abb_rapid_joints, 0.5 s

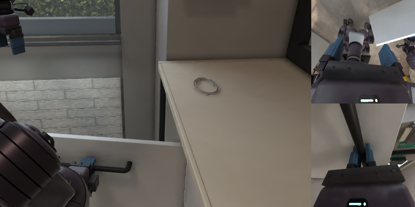R joints -19 90 -19 122 -114 -50 77, 437 -396 788, 84 53 -8, 7 4 100, 16. L joints 124 41 -62 126 -73 97 -66, 458 -28 1064, 0 0 -100, 0 -100 0, 94. Torso joints 117. Camera 9 -978 1372, 69 55 -47, 63 -78 1
T_ROB_R: MoveAbsJ [-18.5,89.6,-18.7,122.2,-113.6,-50.2,76.5], vmax, fine, tool0;
T_ROB_R: g_MoveTo 15.7;
T_ROB_L: MoveAbsJ [123.9,41.4,-61.7,125.7,-72.9,97.2,-66.0], vmax, fine, tool0;
T_ROB_L: g_MoveTo 94.0;
Set_torso [117.3];

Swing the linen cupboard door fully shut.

T_ROB_R: MoveAbsJ [-12.3,80.1,-16.0,125.1,-98.7,-40.4,62.3], vmax, fine, tool0;
T_ROB_R: g_MoveTo 0.3;
T_ROB_L: MoveAbsJ [123.8,41.2,-61.9,125.4,-73.0,97.2,-66.2], vmax, fine, tool0;
